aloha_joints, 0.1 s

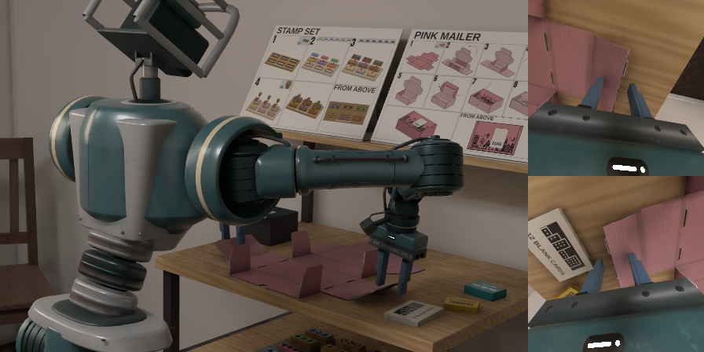R joints 96 51 -112 100 -84 67 -133, 465 -229 37, 0 13 -99, 1 99 13, 44. L joints 84 55 -96 99 90 -75 44, 468 248 37, 1 -12 -99, 1 99 -12, 44. Torso joints 341. Base. Camera -906 -1229 567, 69 70 -18, 71 -70 2
[1.471, 0.952, -1.667, 1.734, 1.571, -1.315, 0.768, 0.40, 1.681, 0.884, -1.952, 1.746, -1.460, 1.172, -2.321, 0.40, 0.341, 0.000, 0.000, 0.000]

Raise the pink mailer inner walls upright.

[1.456, 0.957, -1.666, 1.732, 1.569, -1.294, 0.761, 0.41, 1.667, 0.886, -1.949, 1.739, -1.456, 1.155, -2.332, 0.40, 0.341, 0.000, 0.000, 0.000]
